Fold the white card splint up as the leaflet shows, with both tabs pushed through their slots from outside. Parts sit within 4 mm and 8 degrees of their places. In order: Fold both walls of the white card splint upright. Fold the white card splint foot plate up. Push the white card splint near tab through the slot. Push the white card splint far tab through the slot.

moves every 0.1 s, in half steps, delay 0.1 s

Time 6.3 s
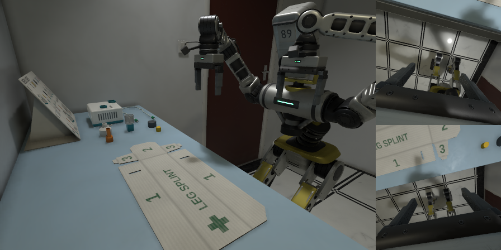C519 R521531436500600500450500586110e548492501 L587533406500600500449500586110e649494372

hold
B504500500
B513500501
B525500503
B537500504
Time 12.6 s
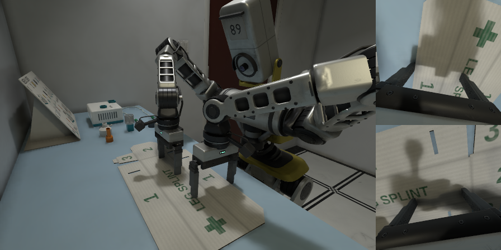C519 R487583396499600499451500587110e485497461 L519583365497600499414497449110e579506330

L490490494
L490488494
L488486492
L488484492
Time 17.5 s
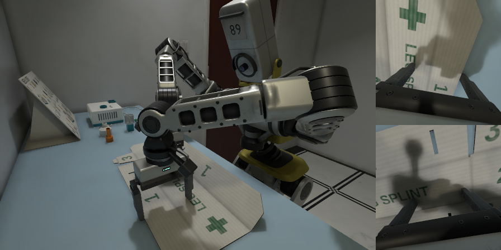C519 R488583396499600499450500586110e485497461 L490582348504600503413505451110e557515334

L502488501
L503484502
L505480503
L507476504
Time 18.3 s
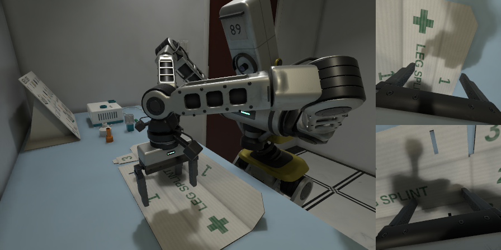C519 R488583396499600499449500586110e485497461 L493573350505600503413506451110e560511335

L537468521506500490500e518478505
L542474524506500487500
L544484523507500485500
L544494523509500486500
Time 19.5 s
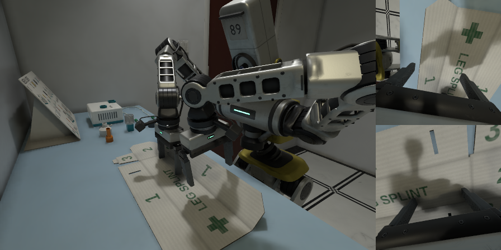C519 R488583396499600499449500586110e485497461 L517572364511599506413512452110e577505331

L465516480491500518500
L444514469
L434524465
R501544506 L440544467e459516505
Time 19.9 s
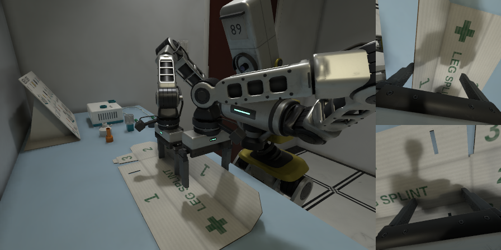C519 R487583396499600499450500587110e485497461 L513573362501600501413501451110e576506331

R501546506 L460552477
L475546487
R501544506 L486534491
hold
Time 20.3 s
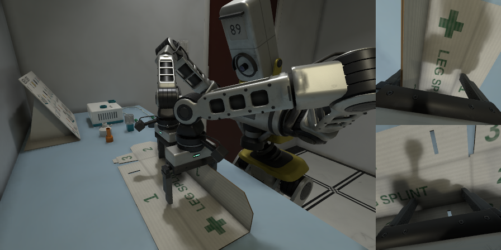C519 R487583396499600499450500587110e485497461 L504583357501600501413501451110e568510331

hold
hold
L505472503
L515436507
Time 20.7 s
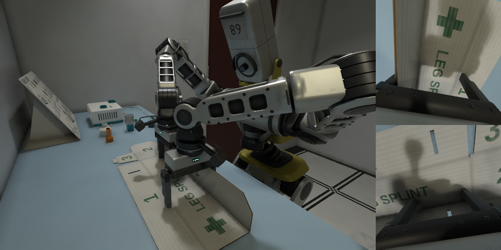C519 R487583396499600499450500587110e485497461 L504583357500600500413500451110e568510331

L510408506
L498402499e514466519
L475434487502500497500
L452474474502500494500
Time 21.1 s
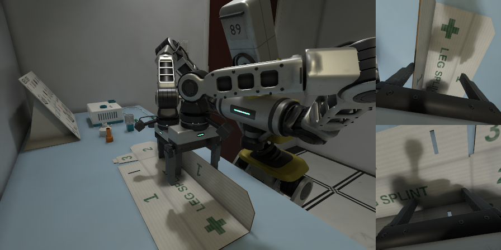C519 R487583396499600499450500587110e485497461 L506566358499600500413499451110e574504333

L427502458503498492500
L413516450503498495500
L426546456503500495500
L448572470503500495500
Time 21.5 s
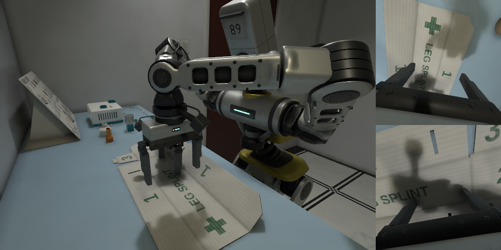C519 R487583396499600499450500587110e485497461 L492563350503600502413504450110e561507336

L472574485e467532503
L488560492
L495534497
hold
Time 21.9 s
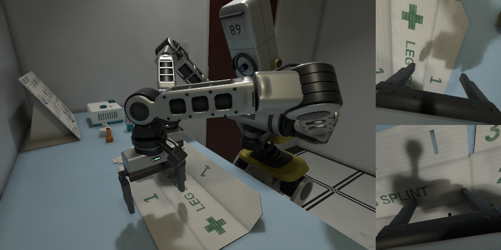C519 R487583396499600499450500587110e485497461 L485578346505600504413506450110e553515337

hold
hold
L502516501
L507528504
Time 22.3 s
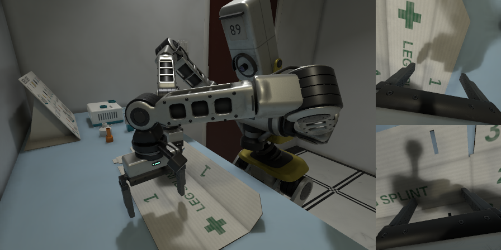C519 R487583396499600499450500587110e485497461 L486579346505600504413506450110e554515336

L510530504
L510524504
L511514505
L515510507
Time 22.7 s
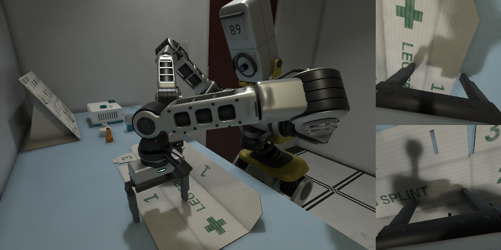C519 R487583396499600499450500587110e485497461 L487583347504600503413505450110e555516335

L520510506
L520508506
L518508505
L517508504
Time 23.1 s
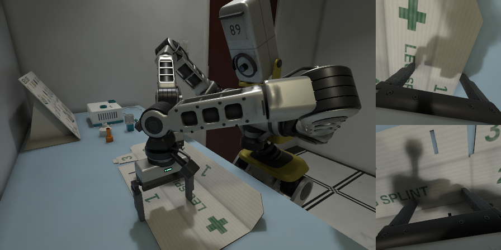C519 R488583396499600499449500586110e485497461 L491583348502600502413503450110e559515333

L514504504
L510502504
L507498504
L504496505
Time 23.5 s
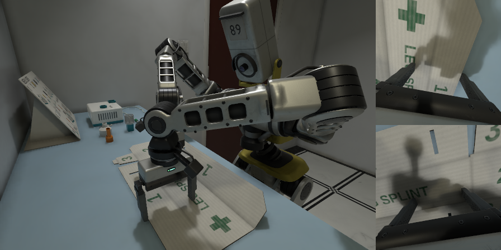C519 R488583396499600500447500585110e484497461 L492583348503600503414504450110e559515333

L504494505
L506494506
L506492506
L507488507
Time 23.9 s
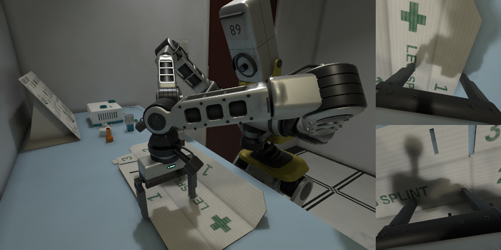C519 R488583396500600500447500585110e484497461 L492581348503600503414504450110e560514333

L507482507
L511476509
L514470511
L521466516503502495500e513478506
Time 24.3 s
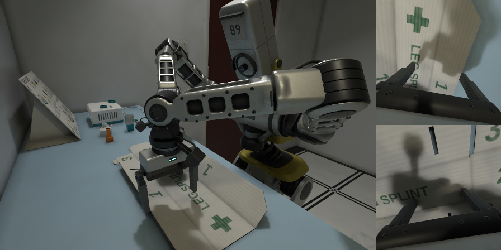C519 R488583396500600500447500585110e484497461 L493577348503600503414504449110e561512333

L528464520505502492500
L537464524506502490500
L546470529508502484500
L552478530510502480500
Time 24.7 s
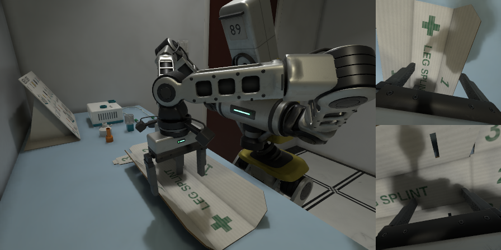C519 R488583396499600500447500585110e484497461 L500566353507600505414508449110e566507334

L555490533511502479500
L556504531511502479500
L553520529511502479500
L549532527511502479500e508506491
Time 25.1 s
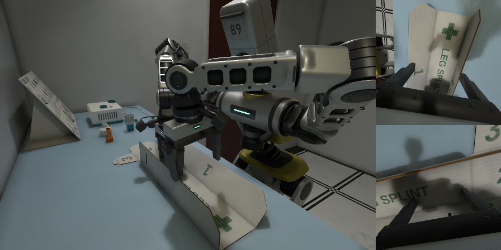C519 R488583396499600499447500585110e484497461 L511563359515598509415518451109e571505333

L544542528e507506493
L535548527505500489500e508508491
L520546517498500503500e517504492
L511534509491500518500
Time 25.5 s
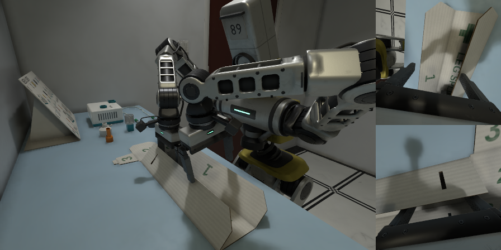C519 R488583396499600499447500585110e484497461 L518569364519598511415522451110e573506332

L502524501487500525500
R493542503 L490522496486500522500
L469518482491500514500
L447516468
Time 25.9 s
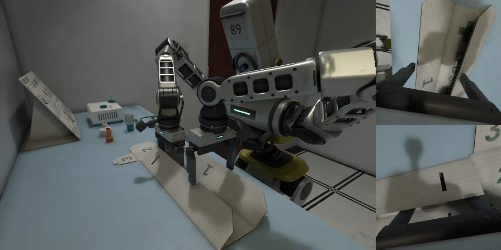C519 R488583396499600499447500585110e484497461 L518573365500600500413501450110e580504331

R495542504 L437526465e459512505
L445544467
L462552478
L478552486
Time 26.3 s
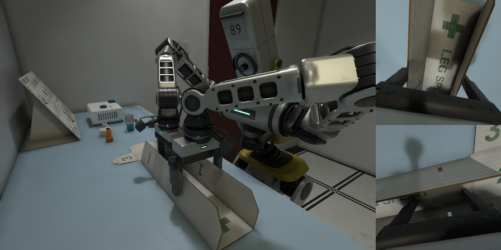C519 R488583396499600499448500585110e484497461 L507578359500600501413500450110e573507331

L488538492
hold
hold
hold
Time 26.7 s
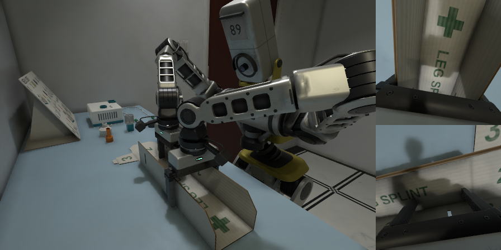C519 R488583396499600499448500585110e484497461 L506583358500600500413500450110e570510331

R497536505501502498470 L497506498501502498490
R497526505 L497506498501502498490
R498508503 L497510498500500500490
R496490502 L498512499500500500490
R477472521500500500500 L498518499
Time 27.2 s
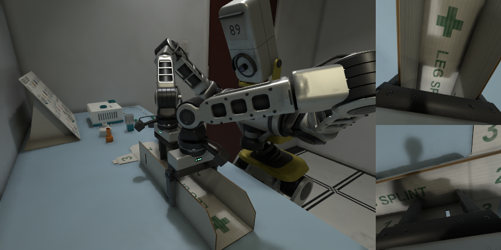C519 R487583397500600500449500586080e484497461 L505583357500600500413500450102e570510331

R453464544e477500562 L498522499
R438474565498498499500e459520587 L498528499
R432486578495498497500e452536605 L498532499
R429494585493500496500e459548614
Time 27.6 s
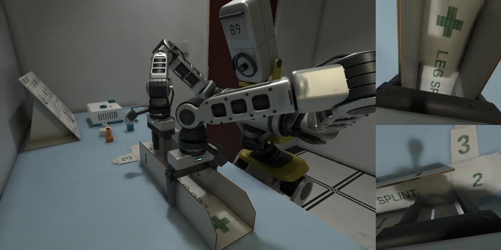C519 R479577406500600499448501585080e479498474 L505583357500600500413500450102e570510331

R431498586495500497500e474548609
R441504581498500496500e482552595
R453510570499500497500e489546576
R465514551e496532552
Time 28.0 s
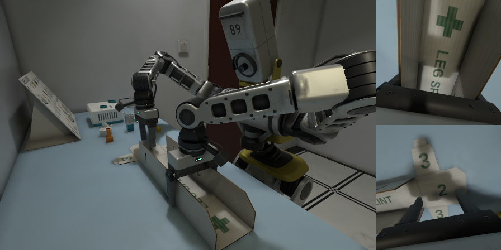C519 R464576426504600494448507585080e472511502 L505583357500600500413500450102e570510330

R477514533e496526533
R486510515
hold
hold
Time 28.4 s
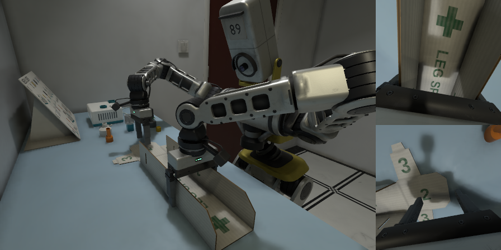C519 R460578433504600494448507585080e471515506 L505583357500600500413500450102e570510330

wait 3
R498504496
hold
R497504498
hold
hold
R500518493498502499500
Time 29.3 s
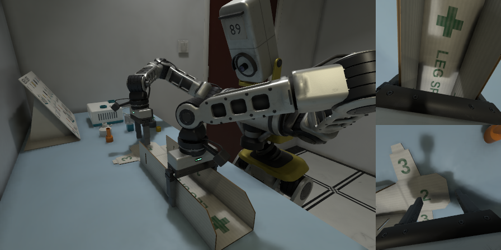C519 R460578433503600494448506585080e471515506 L505583357500600500413500450102e570510331

R502532489
R501532491
R501522491
R504510486
